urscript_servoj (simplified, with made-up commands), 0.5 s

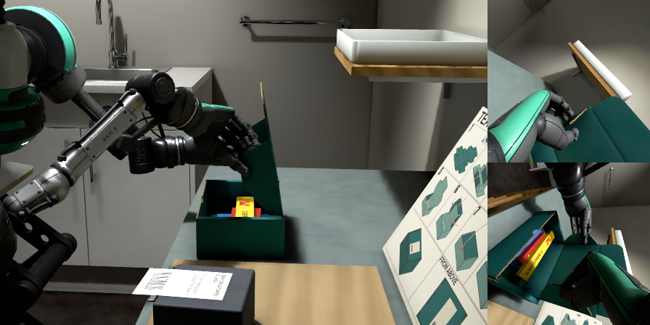R joints 44 43 -31 125 50 -65 -48, 536 -97 956, 73 -7 -68, 9 100 -1, 0, tips 16 32 124, 19 45 124, 4 44 124, -12 63 121, -28 48 109. L joints 42 32 -67 119 129 86 -7, 544 70 968, 92 -38 8, -38 -92 -1, 22, tips 16 -27 124, 20 -65 125, 4 -64 125, -13 -65 121, -23 -48 105. Torso joints 206. Base. Camera 583 -1133 1245, -4 96 -26, 100 5 1
right: servoj([0.7627, 0.7459, -0.5446, 2.1883, 0.8754, -1.1345, -0.8310])
right: rq_move(255)
right: set_thumb([0.016, 0.032, 0.124])
right: set_index([0.019, 0.045, 0.124])
right: set_middle([0.004, 0.044, 0.124])
right: set_ring([-0.012, 0.063, 0.121])
right: set_little([-0.028, 0.048, 0.109])
left: servoj([0.7340, 0.5591, -1.1755, 2.0712, 2.2457, 1.5090, -0.1206])
left: rq_move(196)
left: set_thumb([0.016, -0.027, 0.124])
left: set_index([0.020, -0.065, 0.125])
left: set_middle([0.004, -0.064, 0.125])
left: set_ring([-0.013, -0.065, 0.121])
left: set_little([-0.023, -0.048, 0.105])
set_torso([0.206])
set_base([0.000, 0.000, 0.0000])

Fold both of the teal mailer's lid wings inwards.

right: servoj([0.7562, 0.7523, -0.5417, 2.1901, 0.8806, -1.1282, -0.8356])
right: set_thumb([0.016, 0.051, 0.118])
right: set_index([0.020, 0.036, 0.120])
right: set_middle([0.004, 0.043, 0.123])
left: servoj([0.7341, 0.5467, -1.1777, 2.0624, 2.2424, 1.5113, -0.1210])
left: set_index([0.020, -0.065, 0.126])
left: set_ring([-0.012, -0.065, 0.122])
left: set_little([-0.027, -0.053, 0.107])
